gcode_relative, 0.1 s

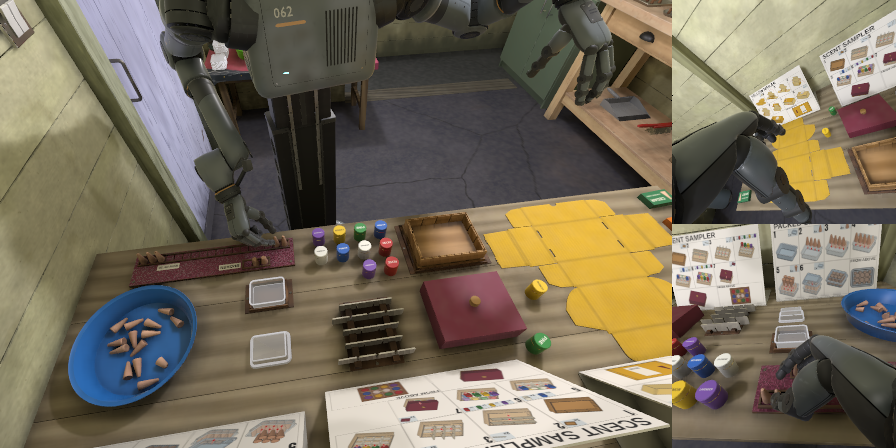R 266 -203 875, 18 62 -77, 89 -44 -15, 9, tips 17 29 123, 25 64 125, 6 43 74, -13 40 67. L 371 421 1226, 1 0 -100, -98 -17 -1, 96, tips 17 13 122, 29 -106 123, 6 -107 125, -18 -107 121. Base. Camera 796 -207 1551, -59 21 -78, 35 94 -1

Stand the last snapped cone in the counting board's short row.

T1 G91 G1 X10.5 Y-18.1 Z10.0 A-1.9 B0.8 C-2.5 S8.8
